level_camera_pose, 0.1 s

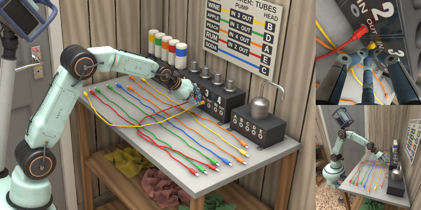R 177 913 1720, 62 69 37, 76 -43 -48, 0, tips 0 -7 148, 4 4 147, -8 3 149. Base. Camera 975, 1 48 88, 100 -1 0
R544728680562569537576457452000t500500500i500500500m500500500 B500500500

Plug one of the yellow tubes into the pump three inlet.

R546728681562568539577459451000t500509495i492494495m512494493
